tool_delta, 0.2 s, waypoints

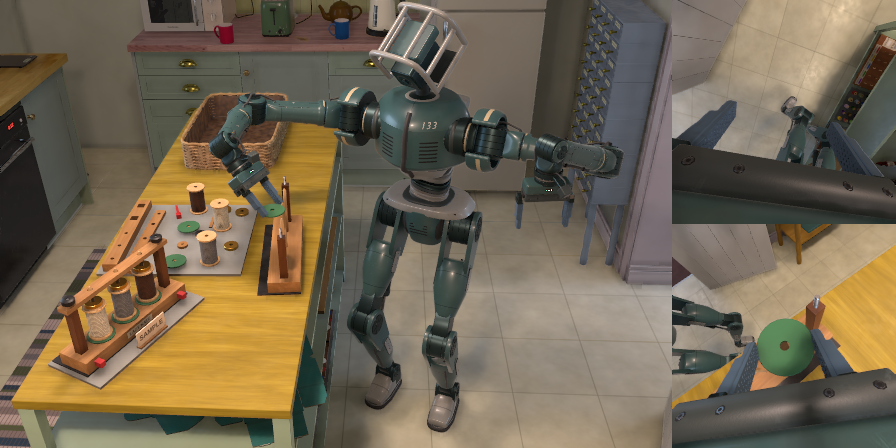R -204 964 1691, 58 75 -32, -48 0 -88, 64. L 504 960 1570, 1 100 -1, -100 1 -2, 110. Base. Camera 1179, -1 52 86, 100 3 0

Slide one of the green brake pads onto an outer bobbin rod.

R514500519500500500486 L500500500 B500500500
